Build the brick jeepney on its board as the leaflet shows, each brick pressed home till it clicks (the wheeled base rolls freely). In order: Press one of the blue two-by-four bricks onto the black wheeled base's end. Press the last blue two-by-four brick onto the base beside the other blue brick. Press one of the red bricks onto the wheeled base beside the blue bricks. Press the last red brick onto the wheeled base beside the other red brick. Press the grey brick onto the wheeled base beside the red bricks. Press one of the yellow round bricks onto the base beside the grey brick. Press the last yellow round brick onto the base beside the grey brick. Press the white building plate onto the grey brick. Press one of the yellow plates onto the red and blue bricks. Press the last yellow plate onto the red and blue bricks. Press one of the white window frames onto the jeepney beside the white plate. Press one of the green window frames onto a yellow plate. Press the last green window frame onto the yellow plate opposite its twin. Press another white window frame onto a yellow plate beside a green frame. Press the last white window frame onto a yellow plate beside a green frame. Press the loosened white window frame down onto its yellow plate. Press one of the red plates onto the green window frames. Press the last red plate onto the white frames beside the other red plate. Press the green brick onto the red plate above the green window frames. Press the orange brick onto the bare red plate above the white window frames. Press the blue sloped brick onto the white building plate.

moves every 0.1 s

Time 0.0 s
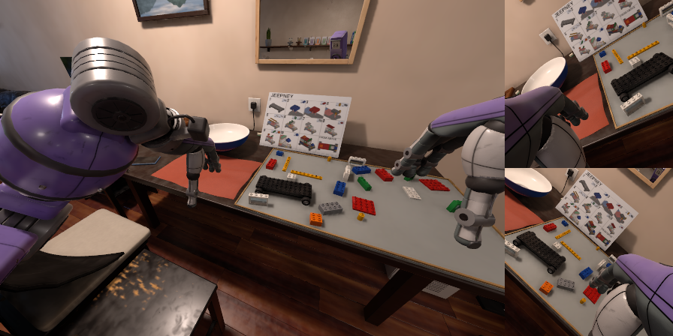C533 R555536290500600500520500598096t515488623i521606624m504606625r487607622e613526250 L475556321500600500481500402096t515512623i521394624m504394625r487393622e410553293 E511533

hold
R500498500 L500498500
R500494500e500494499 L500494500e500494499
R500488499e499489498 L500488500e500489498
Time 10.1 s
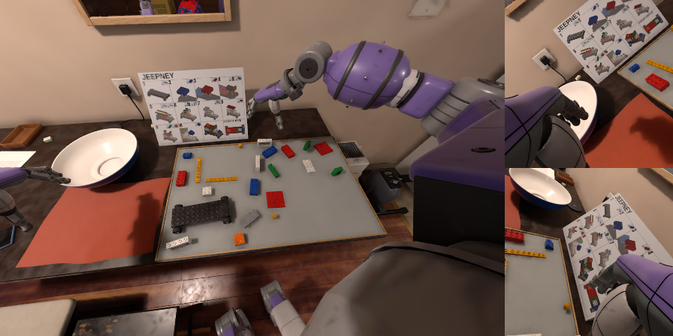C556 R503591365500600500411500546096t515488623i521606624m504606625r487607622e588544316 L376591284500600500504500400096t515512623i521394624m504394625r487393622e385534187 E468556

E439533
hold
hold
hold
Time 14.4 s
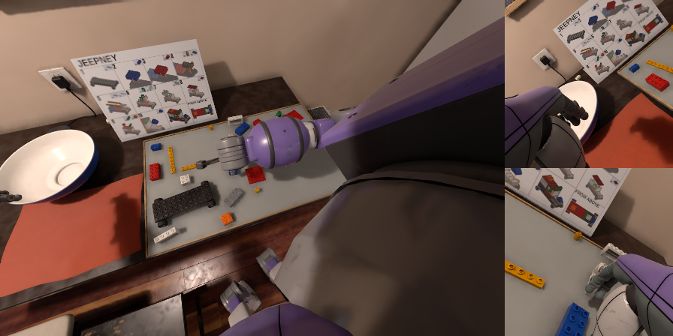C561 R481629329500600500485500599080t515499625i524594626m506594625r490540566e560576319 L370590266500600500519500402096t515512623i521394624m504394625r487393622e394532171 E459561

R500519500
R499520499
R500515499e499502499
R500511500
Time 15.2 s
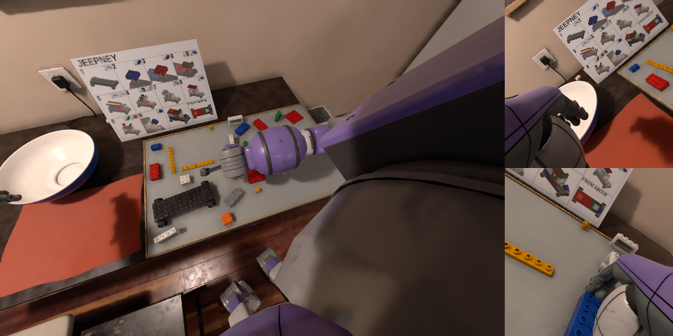C561 R481638329500600500485500599080t515499625i524594626m506594625r490540566e559578317 L370590266500600500519500402096t515512623i521394624m504394625r487393622e394532171 E459561

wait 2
Rt500504500i500496500m500495500
hold
Rt500504500i500495500m500495500
Rt500504500i500495500m500495500
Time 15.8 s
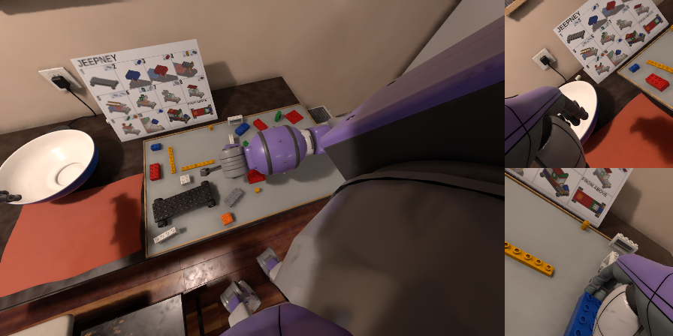C561 R481638329500600500485500599070t515503625i524589625m506589625r490540566e559578317 L370590266500600500519500402096t515512623i521394624m504394625r487393622e394532171 E459561

Rt500504500i500495500m500495500
Rt500504500i500495500m500495500
Rt500504500i500495500m500495500
Rt500504500i500495500m500495500
Rt500499500i499500500m501500500
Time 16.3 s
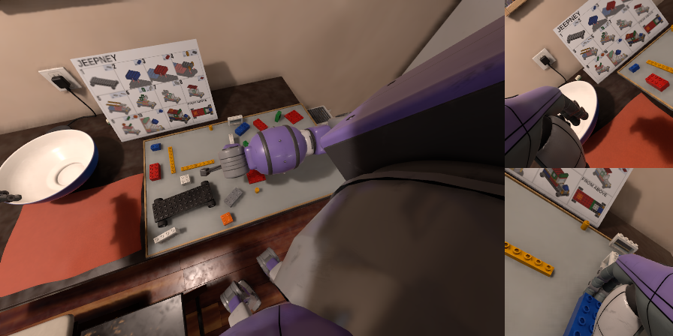C561 R481638329500600500485500599061t515507625i524583626m506582626r490540566e559578317 L370590266500600500519500402096t515512623i521394624m504394625r487393622e394532171 E459561

Rt500517499i499493500m500493499r500500499
Rt502535494i499485498m500485496r500500497
Rt504547488i499477496m499478494
R500497500t504545488r500500497
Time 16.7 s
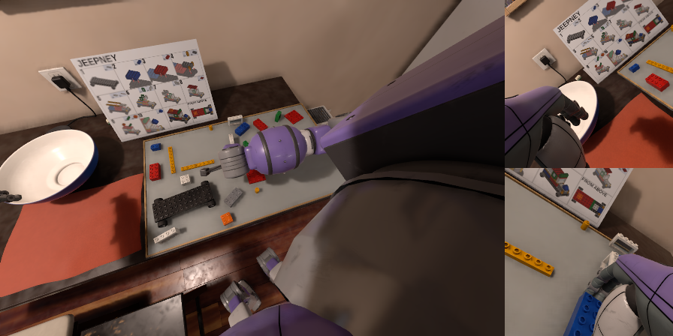C561 R481638329500600500485500599057t515510625i524582626m506582625r490540563e559578317 L370590266500600500519500402096t515512623i521394624m504394625r487393622e394532171 E459561

R500491500t504546487i498475495m499475493r500500497
R500485500
R500480500t504546486r500501497
R500483500
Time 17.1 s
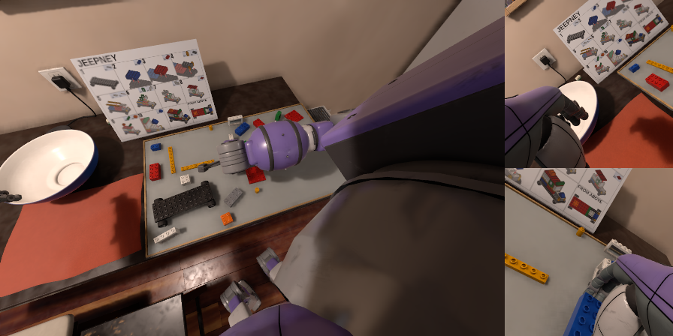C561 R481631329500600500485500599057t515510625i524582625m506582625r490541559e560576318 L370590266500600500519500402096t515512623i521394624m504394625r487393622e394532171 E459561

R500491500
Rr500501498
hold
R499500500
R494496496500499500500r500501498
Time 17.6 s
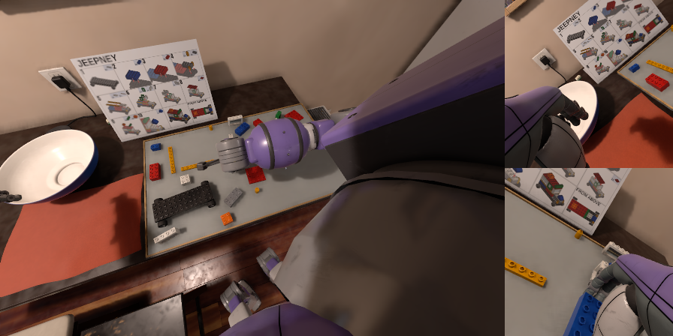C561 R481630329500600500485500599057t515510625i524582625m506582625r490542557e560576318 L370590266500600500519500402096t515512623i521394624m504394625r487393622e394532171 E459561

R486489489500498500500
R476486481500497500500
R466487473500495500500e464511497
R460491469499494500500e457512495
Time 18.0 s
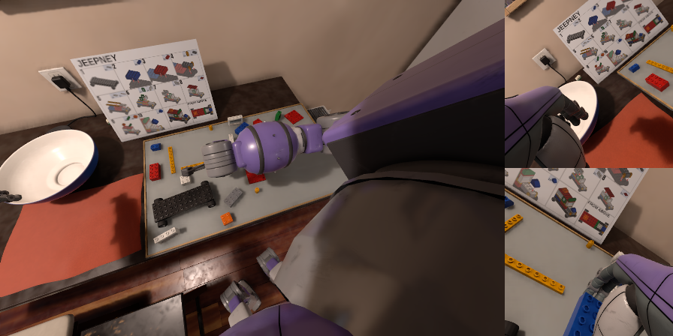C561 R472626321500600500480500598057t515510625i524582625m506582625r490543555e550580318 L370590266500600500519500402096t515512623i521394624m504394625r487393622e394532171 E459561

R458494467499494500500e454512491
R458496467500495500500e454512488
R458496468500495500500e454509486
R459498468500494500500e456507484
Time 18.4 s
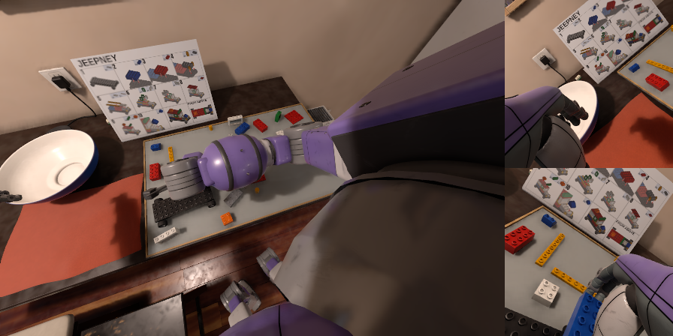C561 R454623308500600500473500596057t515510625i524582625m506582625r490543555e530584313 L370590266500600500519500402096t515512623i521394624m504394625r487393622e394532171 E459561

R458498466500494501500e457504481
R459499468500494501500e459502480
R459501468499494500500e460500479
R464503471499495500500e465499480
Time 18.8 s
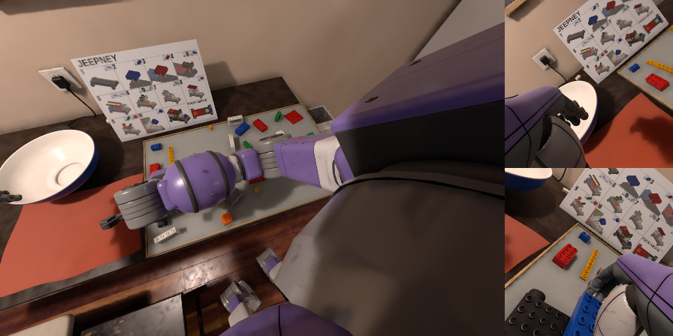C561 R436623294500600499464501593057t515510625i524582625m506582625r490543555e512586304 L370590266500600500519500402096t515512623i521394624m504394625r487393622e394532171 E459561

R470504476500496501500
R478506483500497501500
R485509488500498501500
R491508493
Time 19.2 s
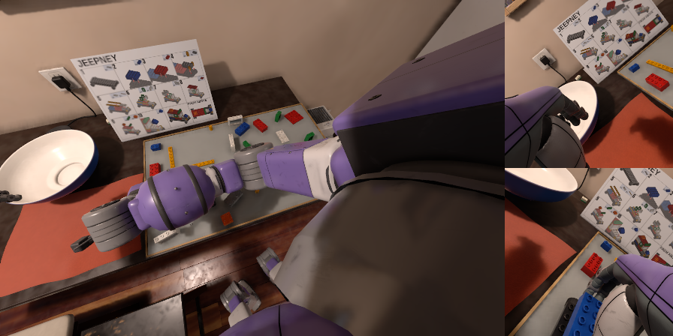C561 R426626285500600499460501592057t515510625i524582625m506582625r490543555e503585298 L370590266500600500519500402096t515512623i521394624m504394625r487393622e394532171 E459561

R497505497500499500500
R499501499
R500500500
hold
hold
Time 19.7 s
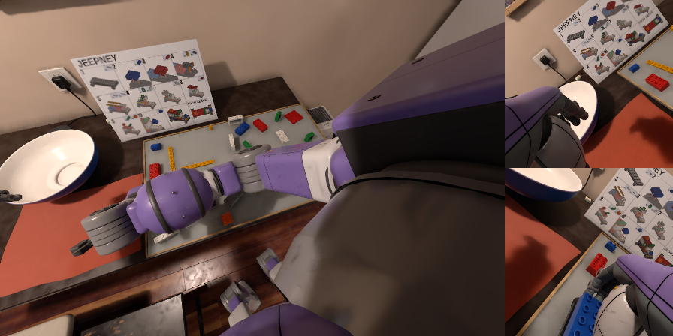C561 R425627285500600499459501591057t515510625i524582625m506582625r490543555e503585297 L370590266500600500519500402096t515512623i521394624m504394625r487393622e394532171 E459561

R500502500
R500504501
R500504500
R500503500
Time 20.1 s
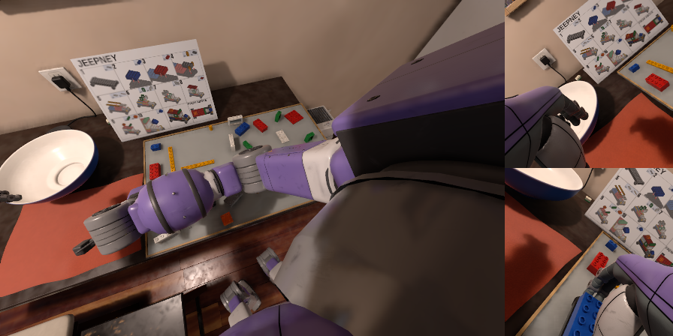C561 R425628285500600499459501591057t515510625i524582625m506582625r490543555e503586297 L370590266500600500519500402096t515512623i521394624m504394625r487393622e394532171 E459561

hold
hold
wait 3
R500502500501500500500
R500503500
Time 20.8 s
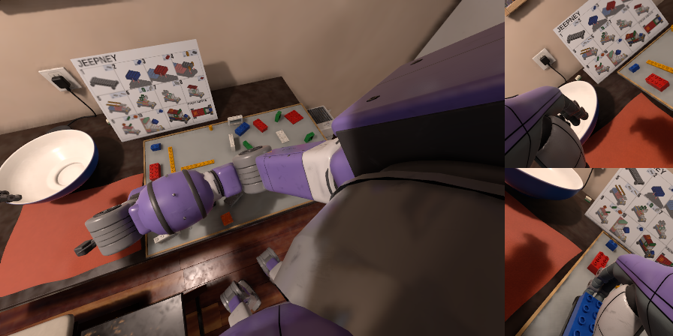C561 R425629285500600500459500591057t515510625i524582625m506582625r490543555e503586296 L370590266500600500519500402096t515512623i521394624m504394625r487393622e394532171 E459561

R500502501
hold
R500500500
R500500498
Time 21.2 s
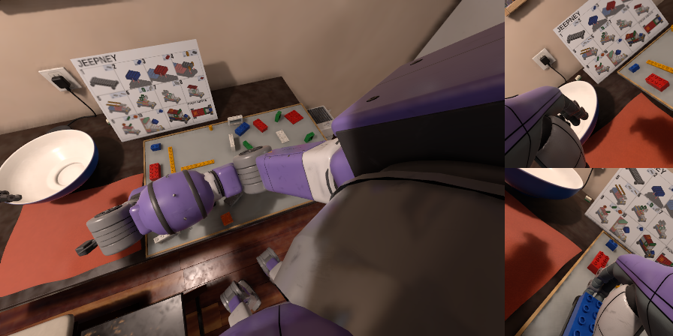C561 R425630285500600500459500591057t515510625i524582625m506582625r490543555e503586296 L370590266500600500519500402096t515512623i521394624m504394625r487393622e394532171 E459561

R500501499
R500501501
hold
R500503500
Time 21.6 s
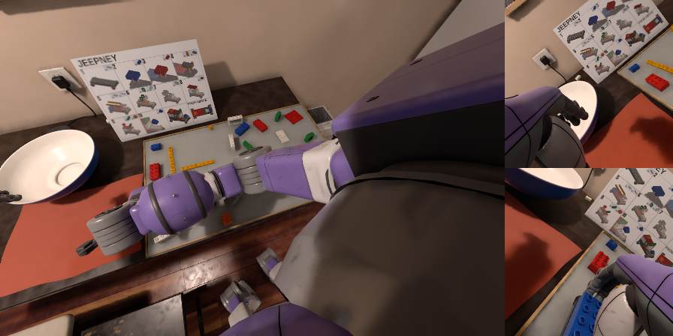C561 R425630285500600500459500591057t515510624i524582625m506582625r490543555e503586296 L370590266500600500519500402096t515512623i521394624m504394625r487393622e394532171 E459561

R500506499
R500510500
R501515500
R502518500
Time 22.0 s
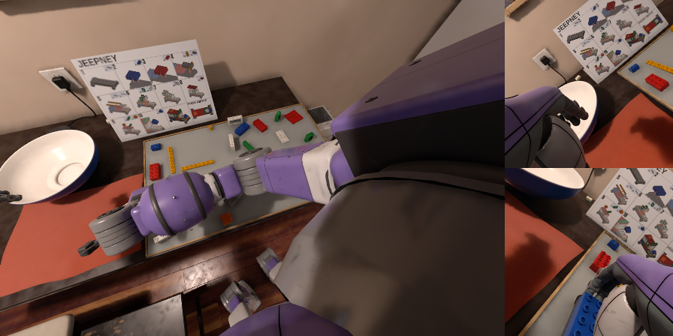C561 R424631285499600500459499591057t515509624i524581625m506581625r490543555e503586296 L370590266500600500519500402096t515512623i521394624m504394625r487393622e393532172 E459561

R502516500
hold
hold
hold
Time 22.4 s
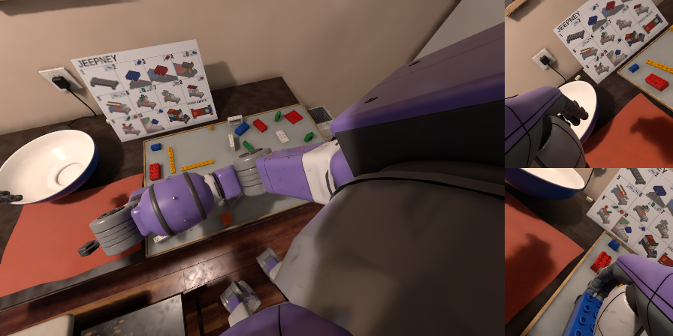C561 R424631285498600500459499591057t515509624i524581625m506581624r490543555e503587296 L370590266500600500519500402096t515512623i521394624m504394625r487393622e393532172 E459561

hold
R502508500500500499500t502537492i499482497m500483496e501499502
R501502500500500500500t501513499i500494499m500494499
R500501500t500499500i500501500m499500500
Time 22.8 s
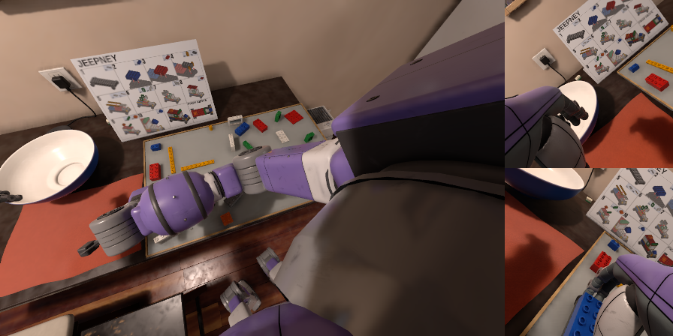C561 R424631285498600500459499591059t515508624i524581625m506581625r490543555e503586296 L370590266500600500519500402096t515512623i521394624m504394625r487393622e394532171 E459561

R500501500t500499500m500501500
Rt500499500i500502500m500502500
Rt500499500i500502500m500502500
Rt500495499i500505500m500505500r500499502
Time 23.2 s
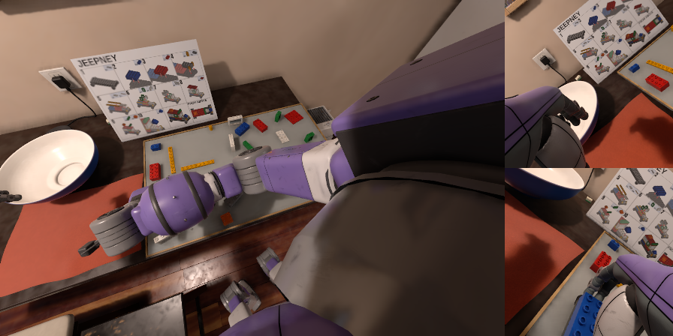C561 R424631285498600500459499591066t515504624i524585625m506585625r490543556e503586296 L370590266500600500519500402096t515512623i521394624m504394625r487393622e394532171 E459561

Rt500492500i500510501m500510501r500499505
Rt500495500i500508500r500497506
Rt500499501i500504500m500504500r500498507
Rr500499505
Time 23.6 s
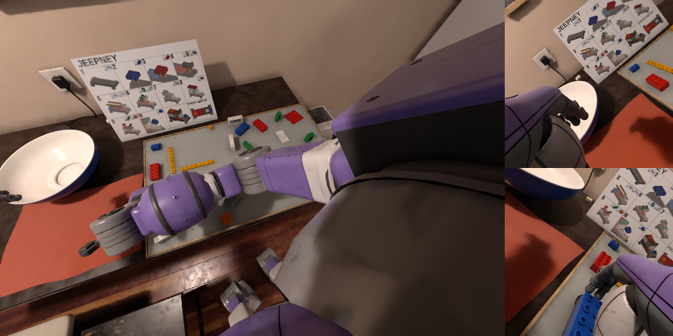C561 R424631285498600500459499591078t515500624i524593625m506592625r490540563e503586296 L370590266500600500519500402096t515512623i521394624m504394625r487393622e394532171 E459561

Rt500502500r500500504
R500498501t500501500
R503487504500502500500t500505500i500497500m500497500
R507476510500504500500t500501500i500499500m500499500
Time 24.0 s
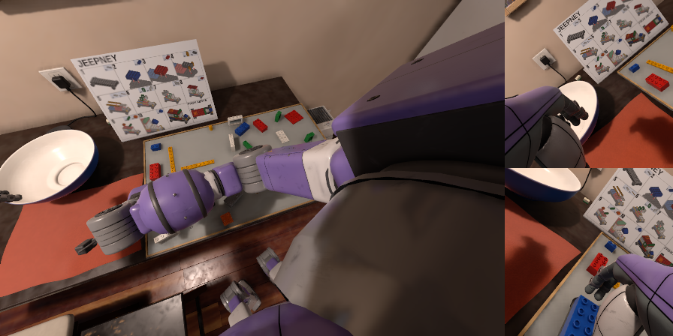C561 R425628286498600500461499592073t515503624i524591625m506591625r490540566e503586297 L370590266500600500519500402096t515512623i521394624m504394625r487393622e394532171 E459561

R516475522500507500500
R524481534500511500500m500501500e516497520
R528490539500514500500e520498520
R529497541500515499500e523499517
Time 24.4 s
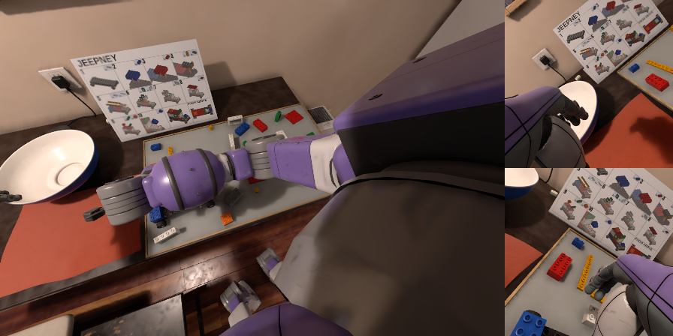C561 R436621302498600500479499598074t515502624i524591625m506591625r490540566e512584306 L370590266500600500519500402096t515512623i521394624m504394625r487393622e394532171 E459561

R529501542500515499500e524500515
R530502542500515499500e525499514
R530503543500515499500e525498513
R530502542500515499500e524497512
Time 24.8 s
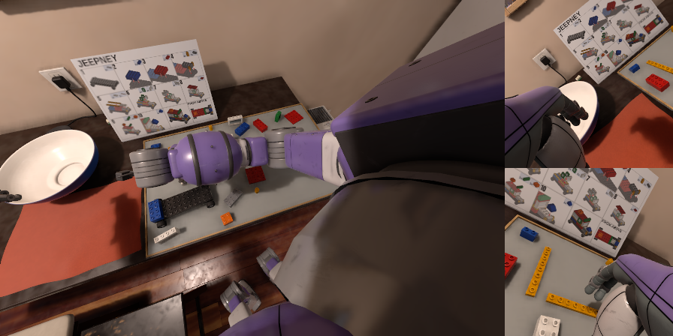C561 R447621318499600500498500600074t515502624i524591625m506591625r490540566e520584310 L370590266500600500519500402096t515512623i521394624m504394625r487393622e394532171 E459561

R530502542500515500500e523497512
R530502543500515500500e522496511
R530502542500515499500e520495510
R530502542500515499500e519494509
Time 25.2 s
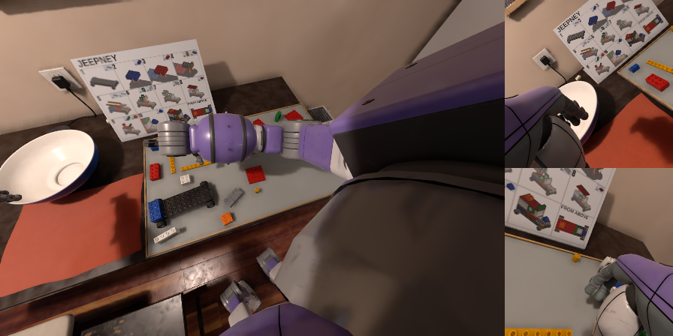C561 R460622337499600500521500598074t515502624i524591625m506591625r490540566e530582315 L370590266500600500519500402096t515512623i521394624m504394625r487393622e394532171 E459561

R530502542500515500500e518494509
R530502543500515500500e516493508
R530502542500515499500e514493508
R529502542500515499500e511493508
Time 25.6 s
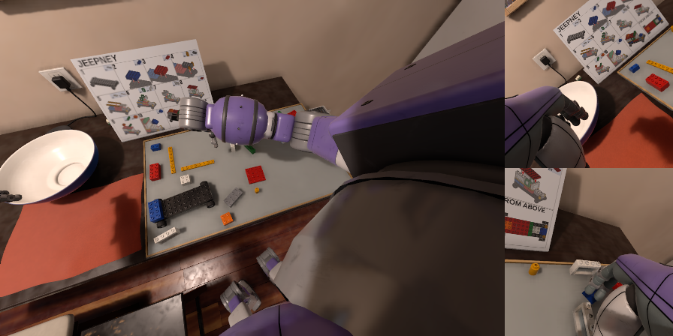C561 R473623355500600500542500591074t515502624i524591625m506591625r490540566e537579319 L370590266500600500519500402096t515512623i521394624m504394625r487393622e394532171 E459561

R530502542500515500500e510493507
R528502540501514500500e508492506
R526506537501513500500e504493505
R522509531500511500500e501495504
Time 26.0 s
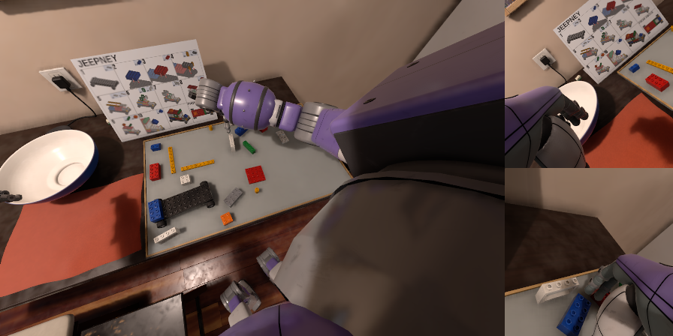C561 R485625371500600500559501580074t515502624i524591625m506591625r490540566e540576322 L370590266500600500519500402096t515512623i521394624m504394625r487393622e394532171 E459561

R516512521500508500500
R510514514500505500500
R504510506
hold
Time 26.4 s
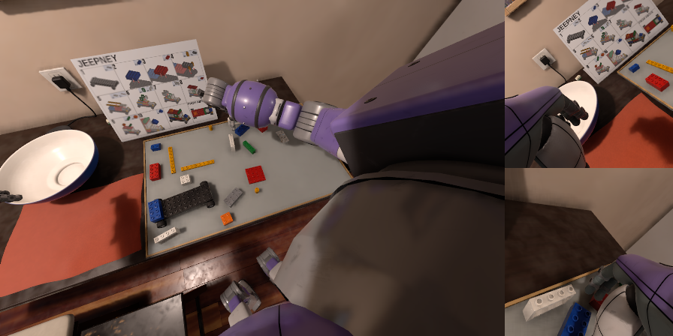C561 R488629377499600499564501577074t515502624i524591625m506591625r490540566e539576322 L370590266500600500519500402096t515512623i521394624m504394625r487393622e394532171 E459561

R500500500501500500500
R500500500
hold
hold
R500510500
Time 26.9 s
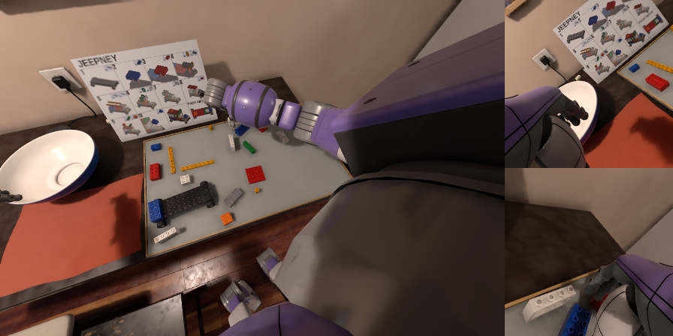C561 R489629377499600500564500576074t515502624i524591625m506591625r490540566e539576322 L370590266500600500519500402096t515512623i521394624m504394625r487393622e394532171 E459561

R501519500500500499500
R501520499
R500515500
R499511500
